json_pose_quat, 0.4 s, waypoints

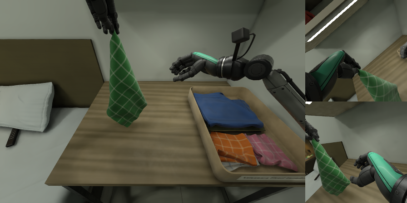R 539 -80 1086, 7 82 -57, 97 9 24, 36, tips 15 22 125, 21 72 125, 4 72 126, -12 72 122, -28 75 109. L 559 116 1214, 35 -12 -93, -90 22 -37, 0, tips 13 -47 123, 22 -52 126, 4 -52 126, -13 -47 122, -27 -49 109. Base. Head 0 32. Camera 155 0 1283, 76 0 -65, 0 -100 0
{"right": {"position": [0.539, -0.080, 1.086], "rotation": [0.263, -0.556, -0.688, -0.384], "gripper": 0.036, "thumb": [0.015, 0.022, 0.125], "index": [0.021, 0.072, 0.125], "middle": [0.004, 0.072, 0.126], "ring": [-0.012, 0.072, 0.122], "little": [-0.028, 0.075, 0.109]}, "left": {"position": [0.559, 0.116, 1.214], "rotation": [0.103, -0.606, 0.773, -0.158], "gripper": 0.000, "thumb": [0.013, -0.047, 0.123], "index": [0.022, -0.052, 0.126], "middle": [0.004, -0.052, 0.126], "ring": [-0.013, -0.047, 0.122], "little": [-0.027, -0.049, 0.109]}, "base": [0.000, 0.000, 0.000], "head": [0.000, 0.559]}

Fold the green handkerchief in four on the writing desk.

{"right": {"position": [0.539, -0.080, 1.046], "rotation": [0.347, -0.565, -0.613, -0.429], "thumb": [0.015, 0.021, 0.125], "index": [0.021, 0.071, 0.125]}, "left": {"rotation": [0.102, -0.605, 0.774, -0.159], "thumb": [0.020, -0.079, 0.103], "index": [0.019, -0.029, 0.115], "middle": [0.005, -0.041, 0.120]}, "base": [0.000, 0.000, -0.001]}
